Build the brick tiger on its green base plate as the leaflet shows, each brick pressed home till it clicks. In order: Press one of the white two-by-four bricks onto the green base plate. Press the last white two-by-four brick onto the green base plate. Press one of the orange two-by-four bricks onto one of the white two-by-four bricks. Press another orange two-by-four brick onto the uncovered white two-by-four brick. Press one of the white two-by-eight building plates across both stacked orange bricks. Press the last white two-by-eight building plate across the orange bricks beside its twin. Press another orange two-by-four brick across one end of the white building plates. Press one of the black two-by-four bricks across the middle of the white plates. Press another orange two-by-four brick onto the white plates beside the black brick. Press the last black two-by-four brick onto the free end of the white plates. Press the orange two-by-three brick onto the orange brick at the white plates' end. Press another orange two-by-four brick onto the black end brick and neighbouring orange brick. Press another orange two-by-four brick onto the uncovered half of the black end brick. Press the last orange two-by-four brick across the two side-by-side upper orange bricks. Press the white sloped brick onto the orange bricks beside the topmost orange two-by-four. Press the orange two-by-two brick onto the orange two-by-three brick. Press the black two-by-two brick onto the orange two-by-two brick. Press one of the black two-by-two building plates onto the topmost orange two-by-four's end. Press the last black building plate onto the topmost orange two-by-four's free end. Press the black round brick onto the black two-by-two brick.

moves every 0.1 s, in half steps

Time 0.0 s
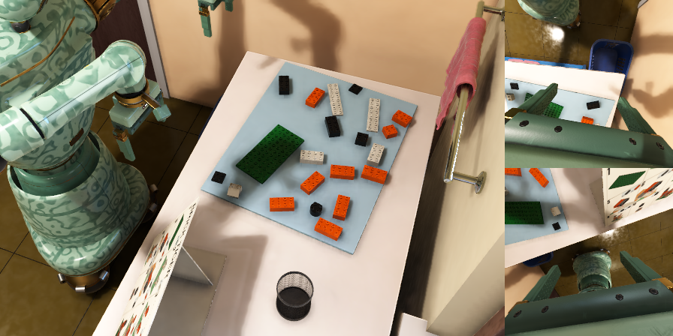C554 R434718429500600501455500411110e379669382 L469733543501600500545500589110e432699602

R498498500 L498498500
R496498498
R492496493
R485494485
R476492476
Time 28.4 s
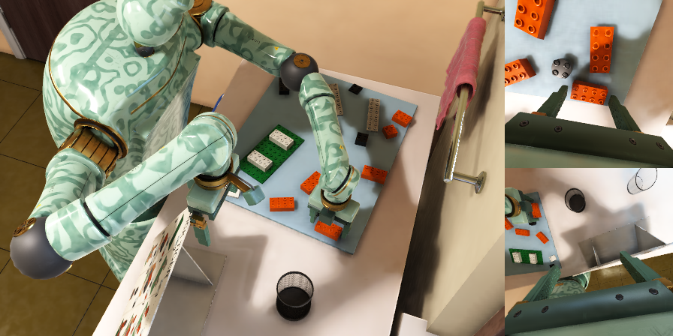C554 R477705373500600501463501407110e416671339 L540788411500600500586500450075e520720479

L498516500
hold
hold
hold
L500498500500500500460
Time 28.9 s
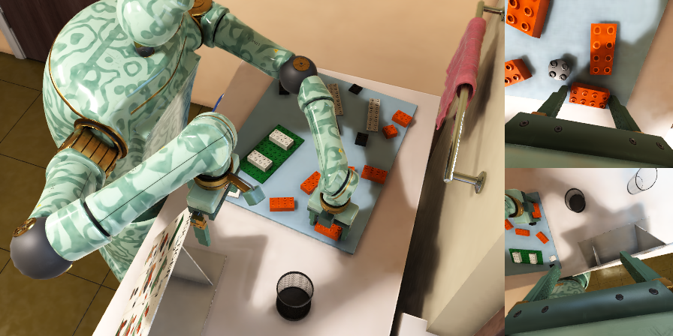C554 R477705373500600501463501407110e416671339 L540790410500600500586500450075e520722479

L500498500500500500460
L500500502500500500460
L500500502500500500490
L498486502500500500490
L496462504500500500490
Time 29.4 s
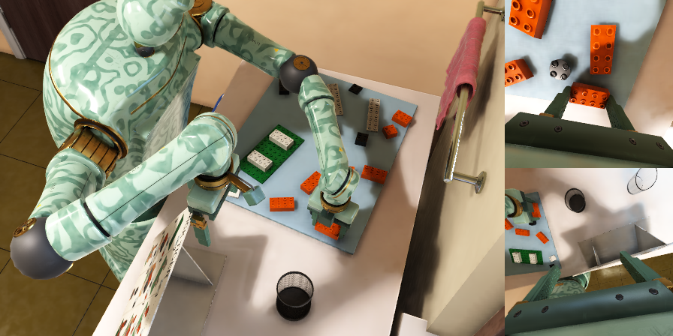C554 R477705373500600501463501407110e417671339 L540788411500600500586500450062e520721479

L487442517
L469436540500504500500
L449446562502506500500
L438464577502506500500
L431480583502506502500
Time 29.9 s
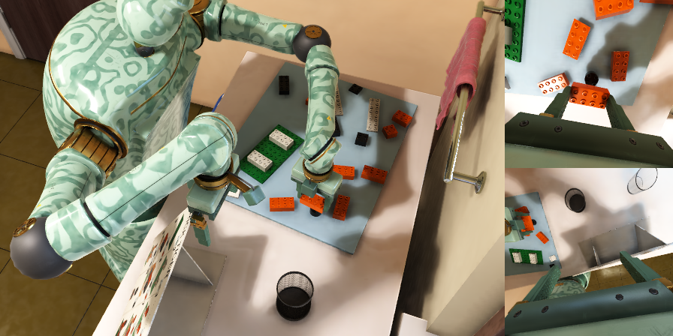C554 R477705373500600501463501407110e416671339 L528775424502600499584498446062e528712494

L429490585502508504500e520476574
L429498585502508502500
L429502585502508502500
L429506587502508502500
L431508585502508502500
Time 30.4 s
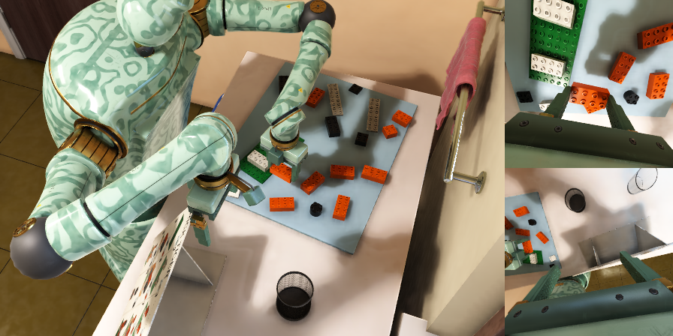C554 R477705373500600501463501407110e416671339 L508775449501600499580499440062e532707516

L434510581502506502500
L438512573502506500500
L449514560502506500500
L465516543
L478514526500502502500
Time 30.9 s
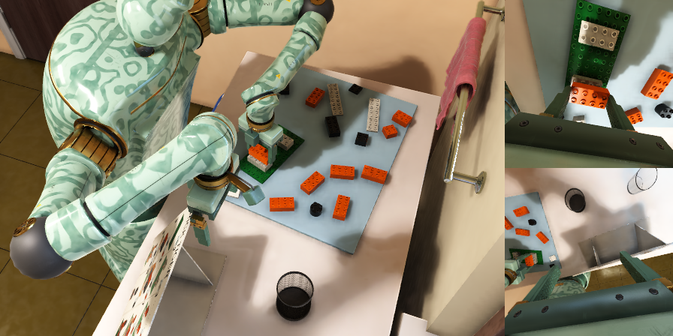C554 R477705373500600501463501407110e416671339 L497779462501600500577499437062e532708523

hold
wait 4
L500500500
hold
hold
L498500502
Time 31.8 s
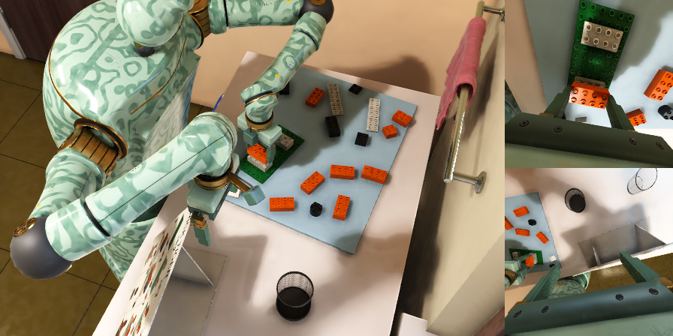C554 R477705373500600501463501407110e416671339 L497780463500600500577499436062e532709524

hold
L498502500
L498508500
L498516500
L498514502
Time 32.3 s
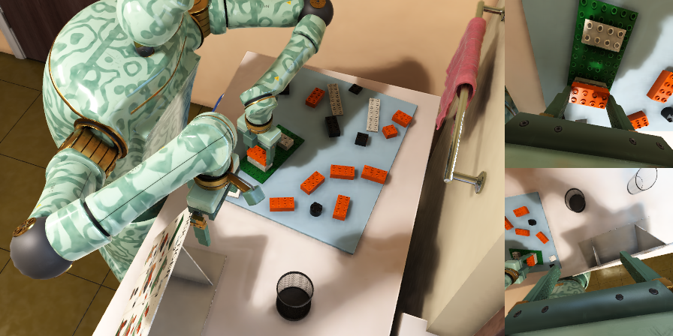C554 R477705373500600501463501407110e417671339 L496782463500600500577500436062e532712524

L500508500
L498504500
L498502500
hold
L500500500
hold
L500502502
hold
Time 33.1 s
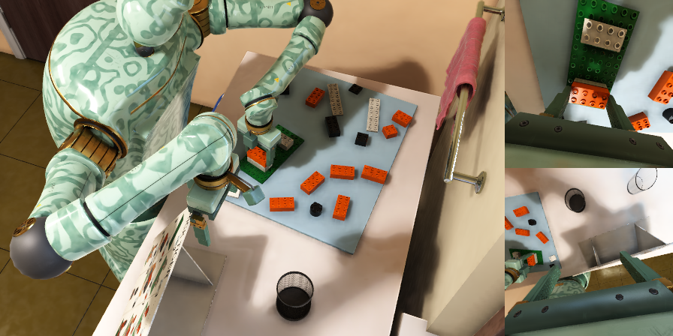C554 R477705373500600501463501407110e416671339 L496783463500600499577499436062e532712524

L498502502
L498506502
L498510500
L498516500
L498522502
L498528502
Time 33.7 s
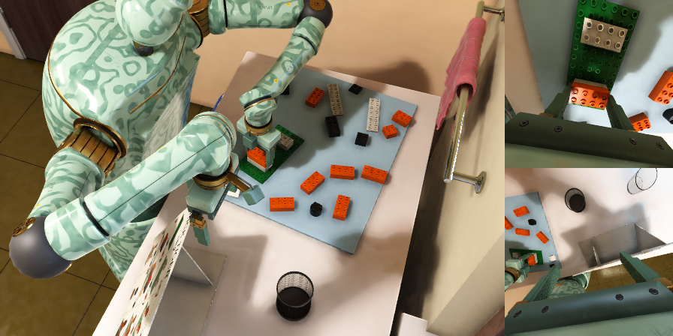C554 R477705373500600501463501407110e417671339 L496784463501600499577499436063e532712524

L498530502
hold
hold
hold
hold
L498514500
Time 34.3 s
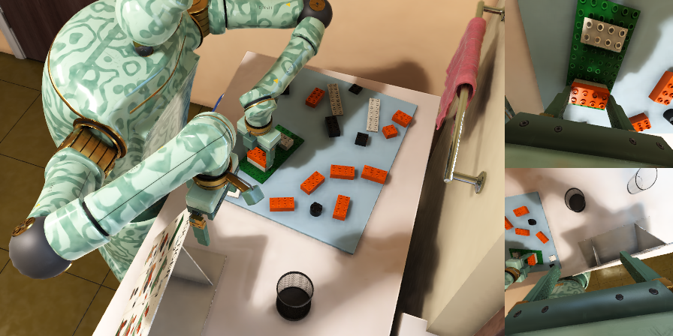C554 R476705373500600501463501407110e417671339 L496784463501600499577499436062e532713524

L498502500502500500510
L498500500502500500509
hold
hold
L500494500
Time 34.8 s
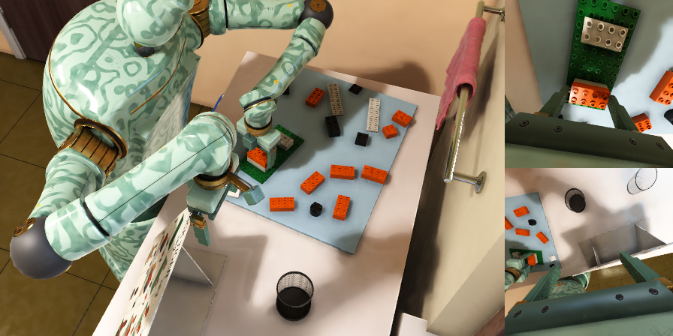C554 R477705373500600501463501407110e416671339 L496784463501600500577499436071e532712523

L502476498
L508456495
L532450478500494500500
L557458460500488500472
L574474448500484500500
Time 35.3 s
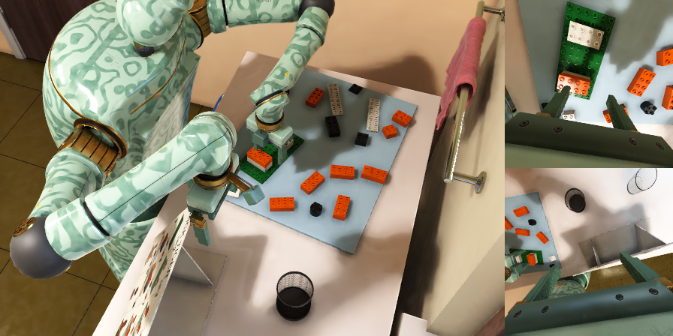C554 R477705373500600501463501407110e416671339 L505774457501600500581500441052e532705522

L581492444500482500500
L583502442500482500500
L585508442500484500500
L583512442498484498500
L583516442498482498500
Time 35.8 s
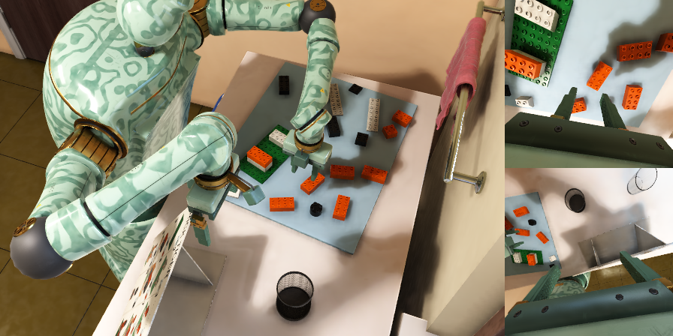C554 R477705373500600501463501407110e416671339 L527775441500600500589500455043e532706513

L583520442498482498500
L581522444498484498500
L572524449500484498500
L561526459500486498500
L544524469498490498500
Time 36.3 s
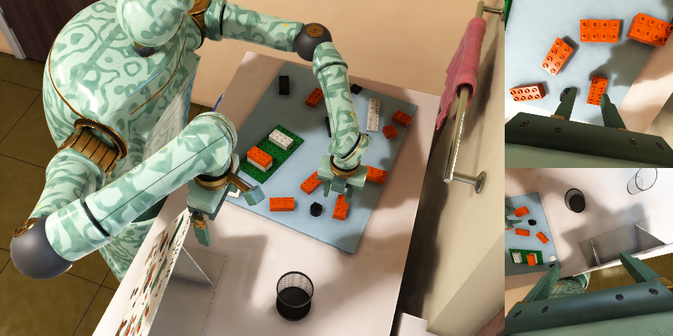C554 R477705373500600501463501407110e416671339 L547781428499600501595501468043e529713498

L527522482
L513516491
hold
hold
hold
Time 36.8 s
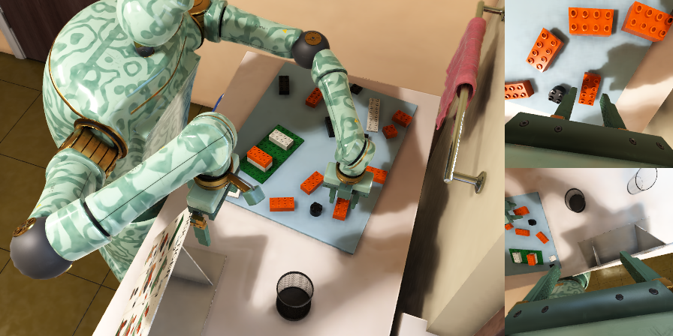C554 R477705373500600501463501407110e416671339 L549783426500600500595500469043e528716494

L498510502
L498520500
L500524500
L500520500
L498516502
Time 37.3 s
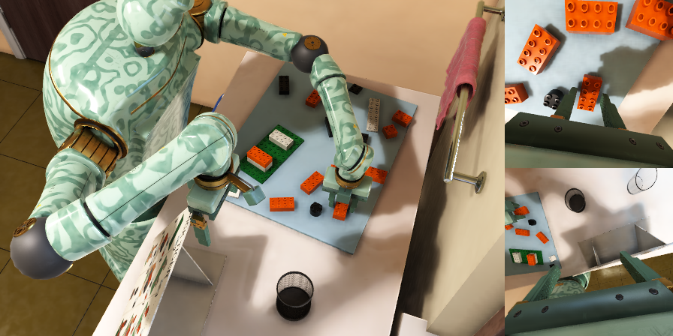C554 R477705373500600501463501407110e416671339 L549788426500600500595500469043e527719494

L498514502
hold
hold
L500498500500500500460
L500498500500500500460
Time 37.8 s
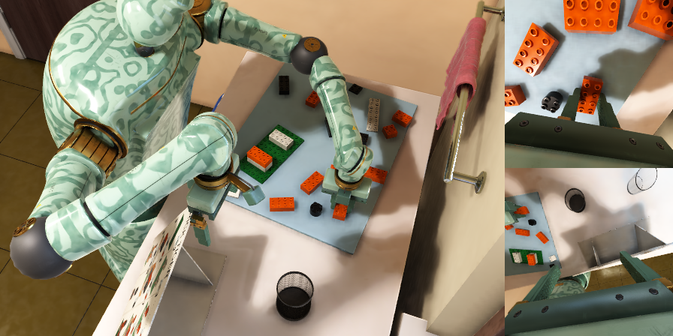C554 R477705373500600501463501407110e416671339 L549790426500600500595500469031e527720493

L498500500500500500469
hold
L498496502500498500500
L493476510500494500500
L488456519500490500500
L477454536500478500500
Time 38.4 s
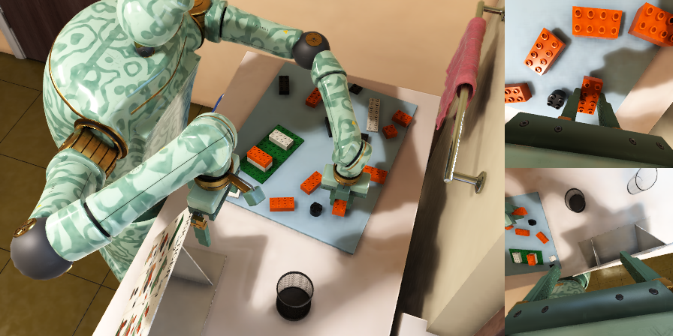C554 R477705373500600501463501407110e416671339 L548785428500600500596500473030e528716497

L464464551500468500500
L457474559500464500500
L457480563502462502500
L457484563502462502500
L457486563502462502500
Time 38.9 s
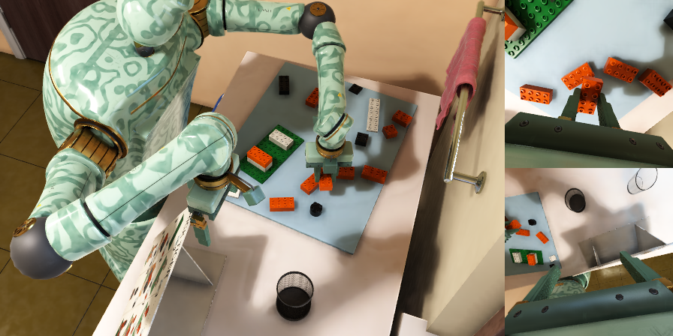C554 R477705373500600501463501407110e416671339 L538778443501600500600499505030e532708514

L457488561500462502500
L457490561500462502500
L457492561500462502500
L457494563502462500500
L457496563502460500500
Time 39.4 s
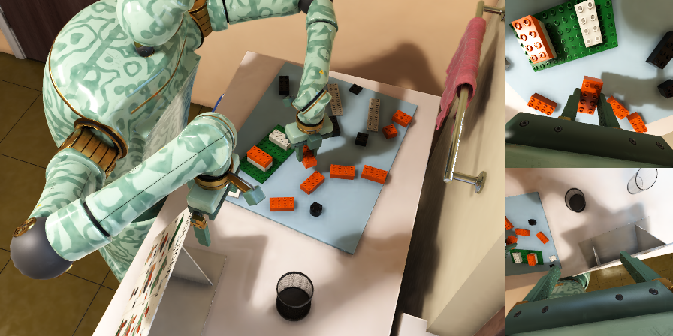C554 R477705373500600501463501407110e416671339 L526776460501600499592499540030e531702530

L457496561502460502500
L457498561500462502500
L457500561500464500500
L461504557502466500500
L466508550502468500500
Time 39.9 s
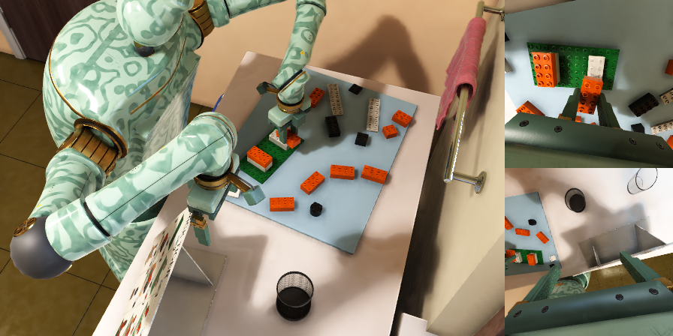C554 R477705373500600501463501407110e416671339 L516776476501600500573499569030e528699544

L475514536500476502500
L484518523500486500500
L491512511
L496504504
hold
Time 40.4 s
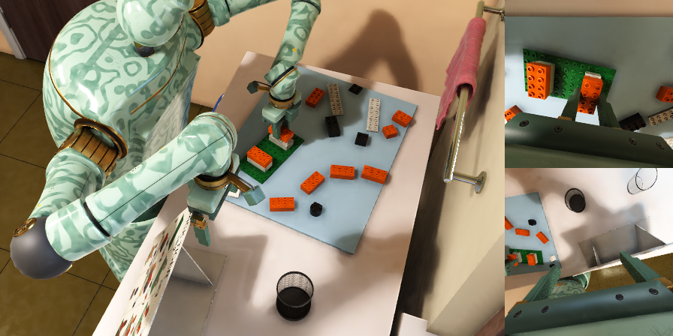C554 R477705373500600501463501407110e416671339 L512780481501600500564499577030e526701548

hold
L500508500
L502518502
L502516502
L500508500
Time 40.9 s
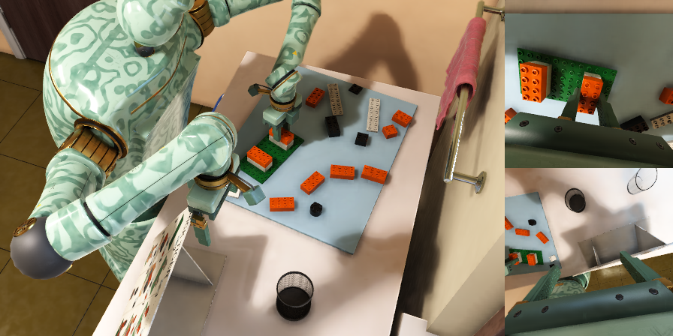C554 R477705373500600501463501407110e417671339 L512783482501600500564499577030e527703548

L498504500
hold
L500500500
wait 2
L500500502
L500502502
L498502502
L498504502
L500508500
L500516500
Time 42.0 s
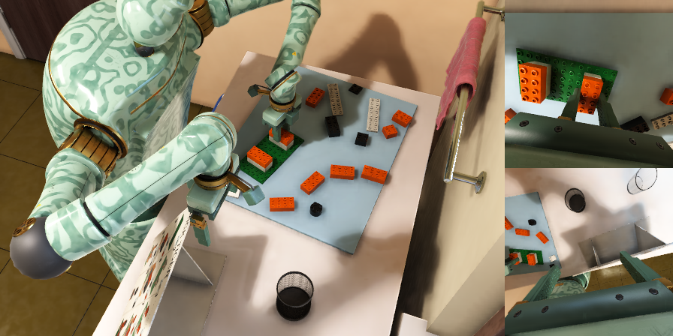C554 R477705373500600501463501407110e417671339 L512783482501600500564499577030e527703548

L500522500
L500528502
L500530502
L498528502500500502500
hold
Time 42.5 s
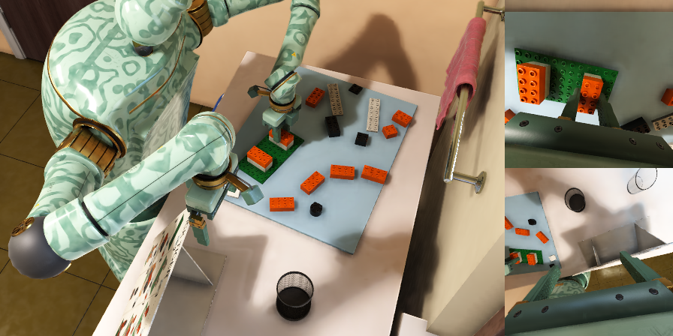C554 R476705373500600501463501407110e417671339 L512784482502600500564499577030e527704548

hold
L498514500
L498502500500500502510
L498500500500500502509
L498498500
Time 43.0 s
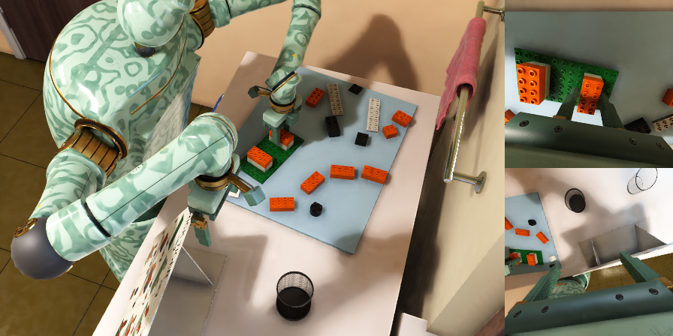C554 R477705373500600501463501407110e417671339 L512784481501600500564500577039e527704548

hold
L500494500
L504476502
L509454509500504500500
L526448528500516500500
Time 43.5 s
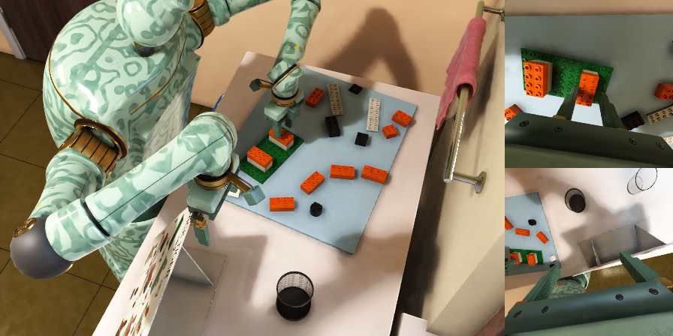C554 R477705373500600501463501407110e416671339 L514777483501600499566500575039e526701550

L546456548500528500504
L558474559500534500500
L561488563500536500500
L563500563502536500500
L563506563502536500500
